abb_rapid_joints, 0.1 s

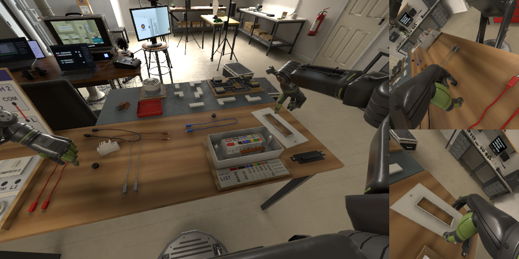R joints 106 50 -123 63 73 -79 93, 564 -528 138, -6 1 -100, 20 -98 -2, 70, tips 15 4 124, 24 90 125, 6 90 125, -10 40 66, -21 39 60. L joints 59 57 -50 58 104 -104 -105, 456 429 76, 0 1 -100, 25 97 1, 28, tips 15 -17 124, 15 -77 125, 6 -44 74, -10 -40 66, -21 -39 60. Torso joints 443. Camera 102 -12 563, 68 -11 -73, -16 -99 0
T_ROB_R: MoveAbsJ [105.9,50.0,-123.5,63.1,72.6,-79.2,93.4], vmax, fine, tool0;
T_ROB_R: g_MoveTo 70.4;
T_ROB_R: Set_thumb [15.1,4.2,124.3];
T_ROB_R: Set_index [23.8,89.9,125.3];
T_ROB_R: Set_middle [6.2,89.5,125.1];
T_ROB_R: Set_ring [-9.7,39.9,65.9];
T_ROB_R: Set_little [-21.1,38.7,59.6];
T_ROB_L: MoveAbsJ [59.0,57.4,-49.7,58.1,104.4,-103.7,-104.9], vmax, fine, tool0;
T_ROB_L: g_MoveTo 28.5;
T_ROB_L: Set_thumb [15.4,-16.9,124.3];
T_ROB_L: Set_index [15.4,-76.9,125.3];
T_ROB_L: Set_middle [6.0,-43.7,74.4];
T_ROB_L: Set_ring [-9.7,-40.4,66.4];
T_ROB_L: Set_little [-20.9,-38.8,60.0];
Set_torso [443.3];

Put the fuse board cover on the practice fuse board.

T_ROB_R: MoveAbsJ [99.5,47.8,-122.3,53.9,72.9,-71.7,91.2], vmax, fine, tool0;
T_ROB_R: g_MoveTo 70.6;
T_ROB_R: Set_thumb [15.0,4.1,124.2];
T_ROB_R: Set_index [23.8,89.6,125.3];
T_ROB_R: Set_middle [6.2,89.9,125.0];
T_ROB_R: Set_ring [-9.8,39.9,65.9];
T_ROB_R: Set_little [-20.9,38.6,59.6];
T_ROB_L: MoveAbsJ [59.0,57.4,-49.7,58.1,104.5,-103.7,-104.9], vmax, fine, tool0;
T_ROB_L: g_MoveTo 28.7;
T_ROB_L: Set_thumb [15.4,-16.8,124.3];
T_ROB_L: Set_index [15.4,-77.1,125.3];
T_ROB_L: Set_middle [6.0,-43.7,74.5];
T_ROB_L: Set_ring [-9.7,-40.5,66.4];
T_ROB_L: Set_little [-20.7,-38.8,60.0];
